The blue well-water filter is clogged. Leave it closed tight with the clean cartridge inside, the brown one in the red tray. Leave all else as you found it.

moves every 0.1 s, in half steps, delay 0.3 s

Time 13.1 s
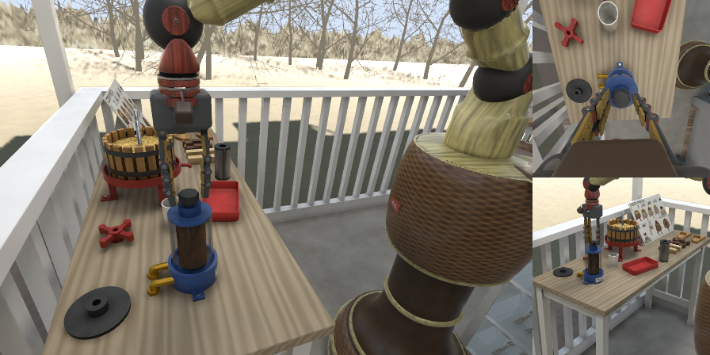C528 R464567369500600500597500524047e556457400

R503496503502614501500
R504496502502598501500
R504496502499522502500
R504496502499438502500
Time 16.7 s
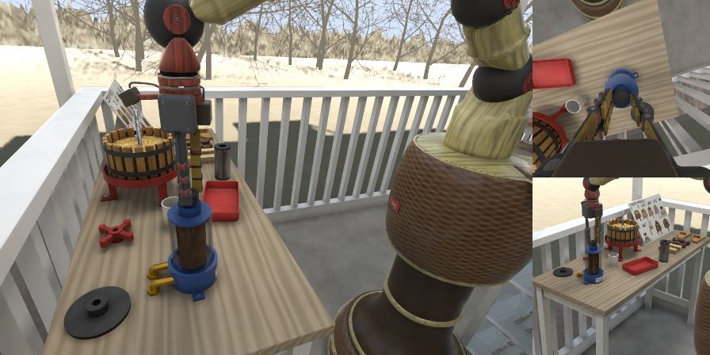C528 R463567369499600501507501400035e557457400

R504496502
R504498502498510499500
R504498502500548500500
R501500503500588500500
R501498503500608500500
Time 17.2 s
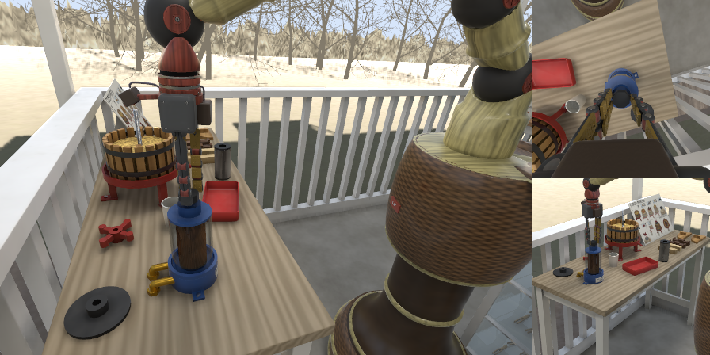C528 R464566369500600500506500400040e557457400

R501498503500612500500
R503496503502614501500
R504496502502614501500
R504494502502614501500
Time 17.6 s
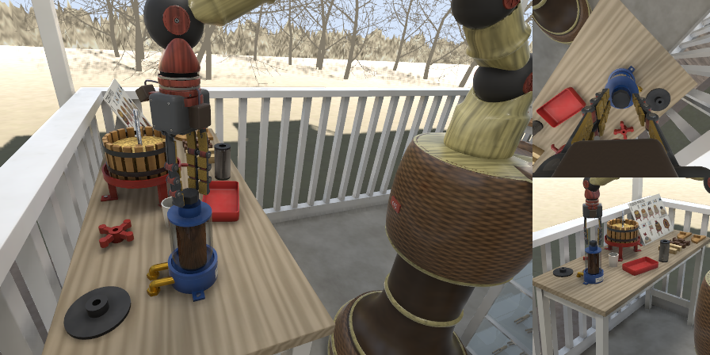C528 R464567369500600500447500415047e557458400

R502494501500614500500
R501496503500614500500
R503498503502614501500
R503496503502614501500
